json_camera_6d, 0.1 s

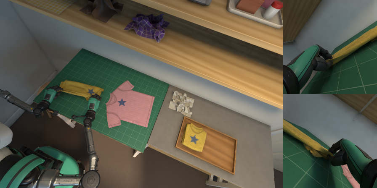R -353 34 1062, -2 -29 96, 15 -95 -28, 0, tips 16 46 121, 20 61 126, 4 60 125, -13 55 122, -27 57 109. L -614 -23 1058, 8 -27 96, -23 93 28, 0, tips 17 -47 121, 22 -61 126, 4 -58 125, -12 -52 122, -28 -54 109. Base. Camera 1007, 12 -48 -87
{"right": {"position": [-0.353, 0.034, 1.062], "rotation": [-0.988, -0.138, -0.063, 0.151, -0.947, -0.285], "gripper": 0.000, "thumb": [0.016, 0.046, 0.121], "index": [0.020, 0.061, 0.126], "middle": [0.004, 0.060, 0.125], "ring": [-0.013, 0.055, 0.122], "little": [-0.027, 0.057, 0.109]}, "left": {"position": [-0.614, -0.023, 1.058], "rotation": [0.969, 0.246, -0.009, -0.234, 0.931, 0.280], "gripper": 0.000, "thumb": [0.017, -0.047, 0.121], "index": [0.022, -0.061, 0.126], "middle": [0.004, -0.058, 0.125], "ring": [-0.012, -0.052, 0.122], "little": [-0.028, -0.054, 0.109]}, "base": [0.000, 0.000, 0.000]}

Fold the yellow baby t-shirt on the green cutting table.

{"right": {"position": [-0.352, 0.031, 1.061], "rotation": [-0.989, -0.136, -0.058, 0.147, -0.949, -0.278], "gripper": 0.000, "thumb": [0.015, 0.037, 0.123], "index": [0.021, 0.059, 0.125], "middle": [0.004, 0.061, 0.125], "ring": [-0.013, 0.061, 0.122], "little": [-0.027, 0.062, 0.109]}, "left": {"position": [-0.613, -0.026, 1.057], "rotation": [0.969, 0.246, -0.009, -0.234, 0.931, 0.280], "gripper": 0.000, "thumb": [0.016, -0.038, 0.123], "index": [0.021, -0.058, 0.124], "middle": [0.004, -0.060, 0.125], "ring": [-0.012, -0.061, 0.122], "little": [-0.028, -0.061, 0.109]}, "base": [0.000, 0.000, 0.001]}
